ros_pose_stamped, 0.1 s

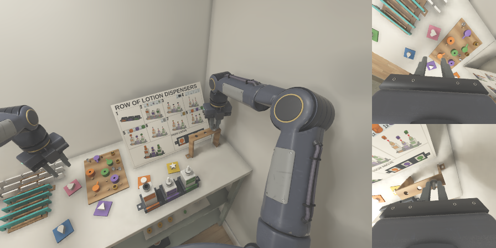R 580 -237 149, 0 0 -100, 0 -100 0, 16. L 441 351 182, 0 0 -100, 78 -62 0, 35. Base. Camera 54 -14 697, 71 -13 -69, -17 -98 0
right_pose: {position: {x: 0.5798, y: -0.2374, z: 0.1491}, orientation: {x: 1.000, y: -0.002, z: -0.001, w: 0.002}}
right_gripper: {position: 0.0163}
left_pose: {position: {x: 0.4409, y: 0.3505, z: 0.1821}, orientation: {x: -0.900, y: -0.435, z: -0.001, w: 0.000}}
left_gripper: {position: 0.0351}
base: {forward: 0.0000, left: 0.0000, turn_left: 0.000}

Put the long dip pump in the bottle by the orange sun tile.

right_pose: {position: {x: 0.5799, y: -0.2370, z: 0.1494}, orientation: {x: 1.000, y: -0.001, z: -0.001, w: 0.002}}
right_gripper: {position: 0.0030}
left_pose: {position: {x: 0.4408, y: 0.3505, z: 0.1822}, orientation: {x: -0.900, y: -0.435, z: -0.001, w: 0.000}}
base: {forward: 0.0001, left: -0.0001, turn_left: 0.000}
